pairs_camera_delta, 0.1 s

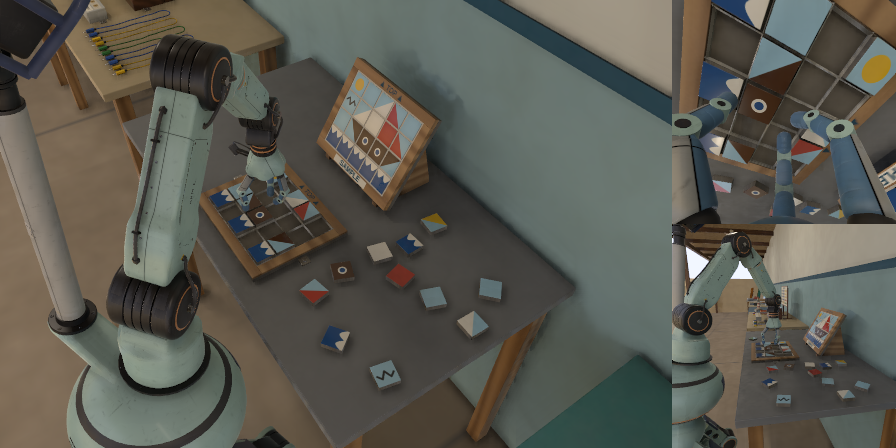R -162 -67 1421, 1 69 73, 86 -37 34, 50, tips 0 -64 146, 15 9 146, -15 9 147. Base. Camera 1074, 1 -67 -74

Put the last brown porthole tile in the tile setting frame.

position x=+44 y=+29 z=-27 rotation rx=+0.5 ry=+2.7 rz=+3.0 thumb thumb_x=+0 thumb_y=-1 thumb_z=+0 index index_x=+0 index_y=+0 index_z=+0 middle middle_x=-1 middle_y=+0 middle_z=+0 | base forward=+0 left=+0 turn_left=+0.0
